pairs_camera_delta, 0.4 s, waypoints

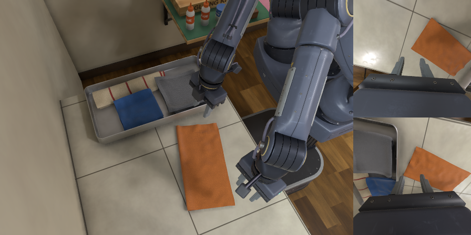R 79 -30 888, -11 55 83, 58 71 -40, 42. L 188 191 748, -11 55 83, -58 -71 40, 42. Base. Camera 874, -1 -53 -85

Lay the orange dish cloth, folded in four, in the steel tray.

R: position x=-30 y=+13 z=-8 rotation rx=+3.9 ry=-16.7 rz=-30.9 | L: position x=+8 y=-9 z=+5 rotation rx=+4.4 ry=-16.5 rz=-30.7
